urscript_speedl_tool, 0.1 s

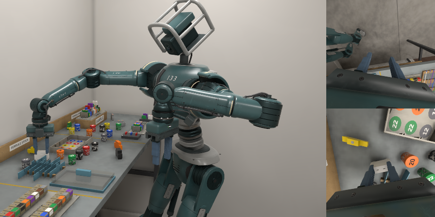R -519 537 1366, 1 100 -1, 98 -1 22, 35. L 13 378 947, 1 100 0, -59 1 -81, 50. Base. Camera 1457, 1 23 97, 100 -4 0

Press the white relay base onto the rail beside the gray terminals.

speedl(in_tool([0.001, -0.003, -0.035, 0.00, 0.00, 0.00]), a=5) # right
rq_move(204) # right
speedl(in_tool([0.000, 0.000, 0.000, 0.00, 0.00, 0.00]), a=5) # left
rq_move(140) # left
set_base([0.000, 0.000, 0.00])
